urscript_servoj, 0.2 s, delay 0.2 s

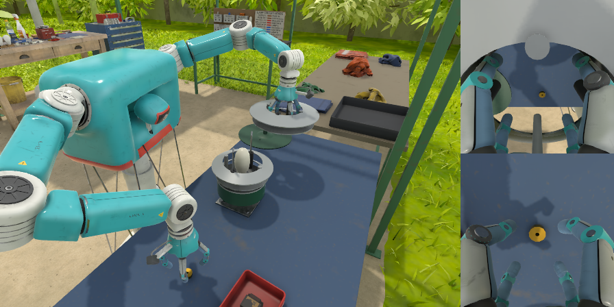R joints 60 73 -81 114 76 -67 -57, 390 -338 58, 1 -1 -100, -40 92 -1, 71, tips 0 -43 123, 42 0 123, 0 42 123, -42 0 123. L joints 101 54 -96 81 -70 79 -15, 538 247 255, 0 0 -100, 54 -84 0, 112, tips 0 63 125, 62 0 126, 0 -62 126, -62 0 126. Torso joints 445. Base. Camera 629 -704 679, -26 80 -54, 95 31 1
servoj([1.0455, 1.2783, -1.4052, 1.9948, 1.3228, -1.1767, -0.9960]) # right
rq_move(111) # right
set_thumb([0.000, -0.043, 0.123]) # right
set_index([0.042, 0.000, 0.123]) # right
set_middle([0.000, 0.042, 0.123]) # right
set_ring([-0.042, 0.000, 0.123]) # right
servoj([1.7639, 0.9472, -1.6804, 1.4113, -1.2190, 1.3839, -0.2539]) # left
rq_move(29) # left
set_thumb([0.000, 0.063, 0.125]) # left
set_index([0.062, 0.000, 0.126]) # left
set_middle([0.000, -0.062, 0.126]) # left
set_ring([-0.062, 0.000, 0.126]) # left
set_torso([0.445])
set_base([0.000, 0.000, 0.0000])

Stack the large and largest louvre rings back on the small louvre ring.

servoj([1.0442, 1.2781, -1.4057, 1.9942, 1.3216, -1.1753, -0.9962]) # right
rq_move(109) # right
set_middle([0.000, 0.043, 0.123]) # right
servoj([1.9043, 0.8934, -1.6330, 1.4219, -1.1344, 1.4994, -0.1465]) # left
rq_move(0) # left
set_thumb([0.000, 0.086, 0.116]) # left
set_index([0.081, 0.000, 0.119]) # left
set_middle([0.000, -0.081, 0.119]) # left
set_ring([-0.077, 0.000, 0.120]) # left
